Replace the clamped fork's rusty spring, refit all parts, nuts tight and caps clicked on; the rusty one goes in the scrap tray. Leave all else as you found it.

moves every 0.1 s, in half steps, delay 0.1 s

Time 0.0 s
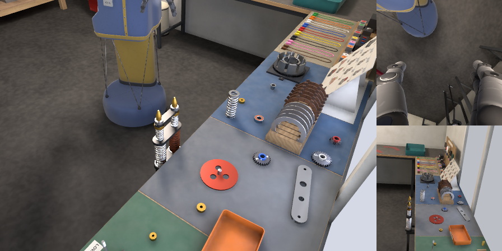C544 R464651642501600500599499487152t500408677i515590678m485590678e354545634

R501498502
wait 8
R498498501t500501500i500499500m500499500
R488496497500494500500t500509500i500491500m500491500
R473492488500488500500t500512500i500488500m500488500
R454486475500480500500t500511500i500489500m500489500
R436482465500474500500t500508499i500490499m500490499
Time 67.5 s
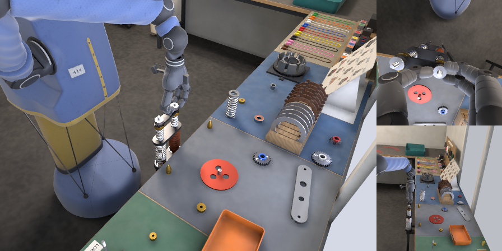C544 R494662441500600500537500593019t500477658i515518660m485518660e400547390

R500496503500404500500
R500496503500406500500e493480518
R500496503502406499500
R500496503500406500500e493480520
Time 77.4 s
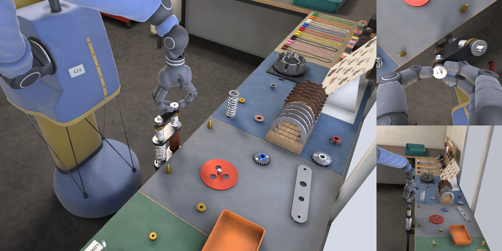C544 R494661442500600500409500458019t500477658i515519660m485518660e396533404

R500498503499402498500
R500496503500402500500e494482529
R498498501500400500500
R500498503500402500500e497480532
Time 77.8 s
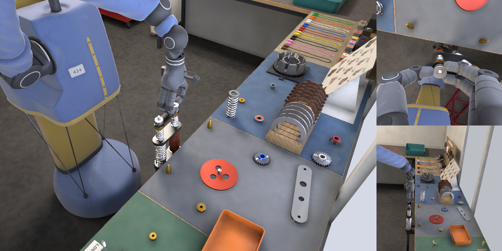C544 R494661442500600500463500407019t500477658i515519660m485518660e394528412

R498496504502400499500
R498498504500402500500e498482534
R498498501500406500500
R500498503500436500500
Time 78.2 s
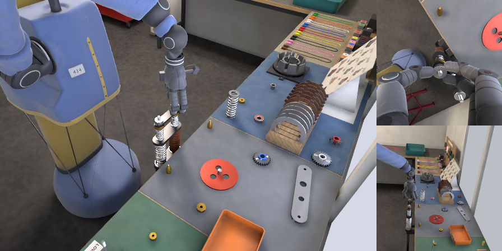C544 R494661442500600500538500407019t500477658i515519660m485518660e393523420

R498498501500474500500
hold
R500498503
hold
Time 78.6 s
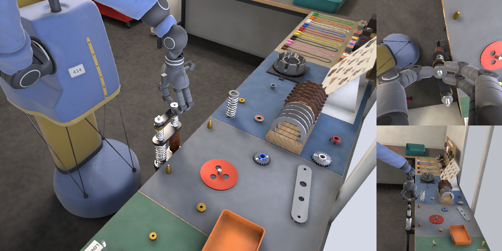C544 R494661442500600500563500422019t500477658i515519660m485518660e392522423

hold
R500496503
R500494503e502508486
R500494503
hold
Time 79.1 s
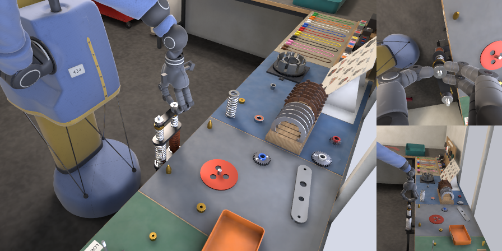C544 R494661442500600500563500422019t500477658i515519660m485518660e392523422

hold
R498480504e497506482
R500460503500502500500e490512467
R504440502500510500500e490516460
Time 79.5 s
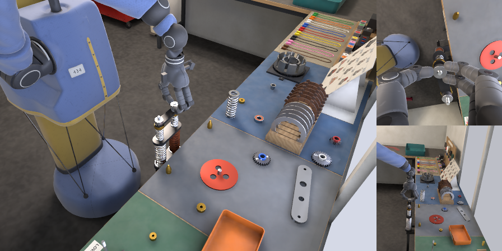C544 R494659442500600500562500422019t500477658i515519660m485518660e391523420

R513434500500522500500e499522456
R523464498500544500500e524534452
R534506495498566501500
R541532492498580501500
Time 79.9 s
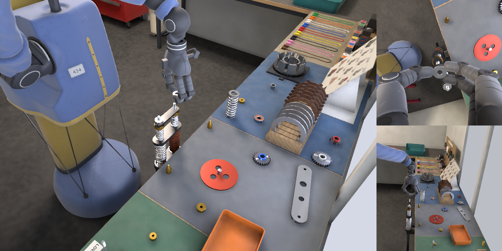C544 R497648441501600500546500411019t500477658i515519660m485518660e391528410

R542542493498588501500
R544548492500592500500
R544548492499592498500
R544548489499592498500e556554475
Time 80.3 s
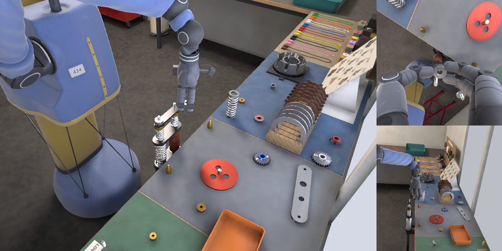C544 R506658439499600500482500402019t500477658i515519660m485518660e404538403

R544548492499592498500
R542546493497590500500
R546546491497592500500
R546550491499592498500e553562478
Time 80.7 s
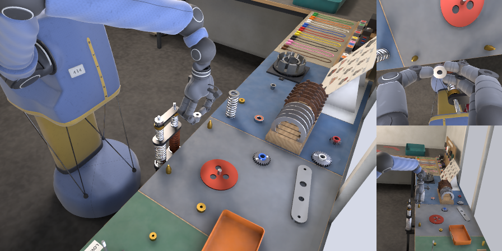C544 R516669436499600500422500437019t500477658i515519660m485518660e416550398

R543556490499590498500e552564479
R534568492499572498500e549566479
R523580498499548498500e542566479
R510570500499526498500e530552483
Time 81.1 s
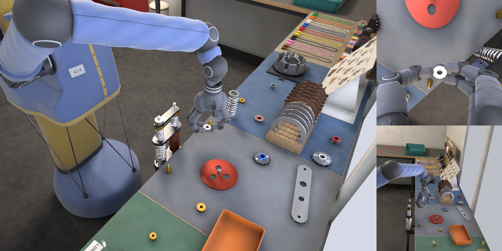C544 R526682433499600500400499496019t500477658i515519660m485518660e427564394

R502548503
R498520504
hold
hold
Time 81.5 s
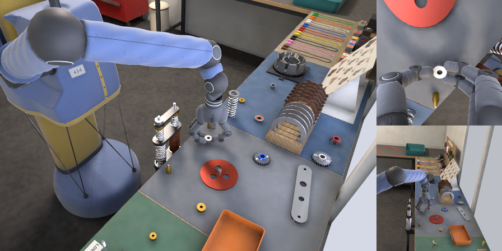C544 R527694433500600500400500508019t500477658i515519660m485518660e432571391

Rt500506499i500494497m500494497
R501498502
R501502502
R500506503499500498500
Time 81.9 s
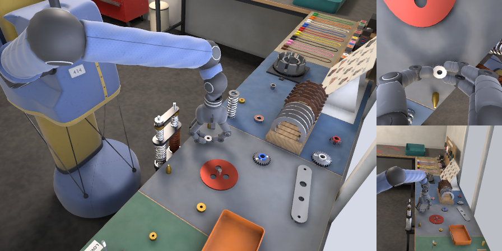C544 R527694433500600500400500508019t500477659i515519660m485518660e432571391

R500506503
R500506503
R500508503
R498508501
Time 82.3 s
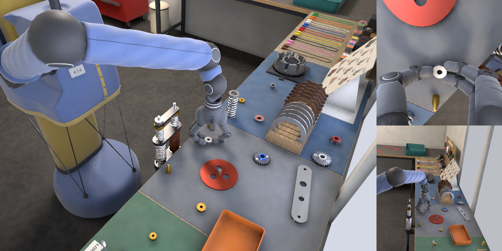C544 R527696433501600499400501508019t500477660i515519660m485518660e432572391

R498504501
R498496501
hold
R500498503
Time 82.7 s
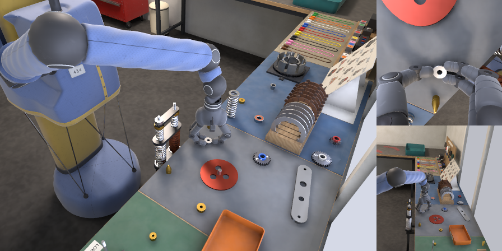C544 R527697433501600499400501508019t500477659i515518660m485518660e432573390

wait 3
Rt500503499i500497499m500497499
Rt500500501i500499500m500499500
Rt500498500i500502500m500502500
Rt500497500i500503500m500503500
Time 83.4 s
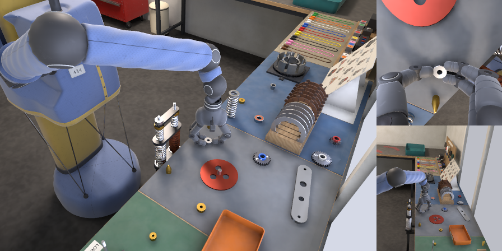C544 R527697433501600499400501508019t500477660i515519660m485519660e432573390

Rt500496500i500504500m500504500
Rt500492501i500509500m500509500
Rt500491501m500509500
Rt500491500m500506500
